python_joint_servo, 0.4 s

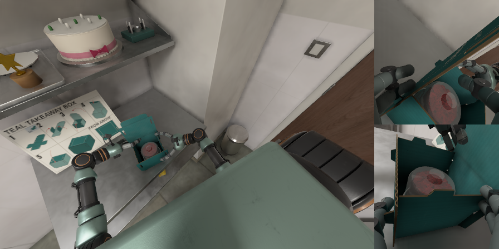R joints -8 3 98 70 -67 -15, 462 -53 87, 39 85 -35, 89 -25 39, 125, tips 0 -72 145, 12 70 147, -12 71 147. L joints 9 3 87 69 -76 52, 537 45 133, 29 -89 -36, -67 -46 59, 58, tips 0 38 136, 12 -38 137, -12 -37 138. Torso joints 833. Base. Camera 116 -36 725, 52 -28 -81, -48 -88 0
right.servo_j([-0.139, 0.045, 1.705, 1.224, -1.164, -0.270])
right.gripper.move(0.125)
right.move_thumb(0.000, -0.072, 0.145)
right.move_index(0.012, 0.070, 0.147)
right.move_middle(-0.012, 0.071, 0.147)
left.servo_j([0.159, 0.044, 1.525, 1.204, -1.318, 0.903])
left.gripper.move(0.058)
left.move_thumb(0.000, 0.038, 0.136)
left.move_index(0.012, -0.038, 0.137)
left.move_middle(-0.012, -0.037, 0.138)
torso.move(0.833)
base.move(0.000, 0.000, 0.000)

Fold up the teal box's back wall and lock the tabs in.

right.servo_j([-0.141, 0.042, 1.719, 1.209, -1.180, -0.234])
right.gripper.move(0.109)
right.move_thumb(0.000, -0.071, 0.147)
right.move_index(0.012, 0.060, 0.149)
right.move_middle(-0.012, 0.069, 0.147)
left.servo_j([0.259, 0.178, 1.481, 1.297, -1.456, 1.176])
left.move_index(0.012, -0.038, 0.138)
